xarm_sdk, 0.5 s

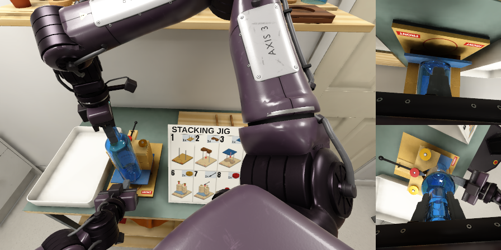R 483 -162 1138, -2 1 -100, -91 41 2, 30. L 444 -122 936, 59 -57 -58, 69 72 0, 0. Base. Head -49 46. Camera 106 -59 1512, 45 -53 -72, -75 -66 0
right.set_servo_cartesian([482.6, -161.8, 1137.9, 179.0, 0.1, -114.4])
right.set_gripper_position(236)
left.set_servo_cartesian([444.1, -122.3, 936.1, -179.7, 54.7, 136.3])
left.set_gripper_position(0)
base.move(0.0, 0.0, 0.0)
head.move(-49.0, 45.9)

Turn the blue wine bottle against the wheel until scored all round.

right.set_servo_cartesian([485.0, -164.4, 1137.4, 179.9, 0.1, -92.7])
right.set_gripper_position(126)
left.set_servo_cartesian([447.1, -124.0, 936.0, -179.6, 54.8, 136.5])
left.set_gripper_position(1)
base.move(0.0, -0.1, 0.0)
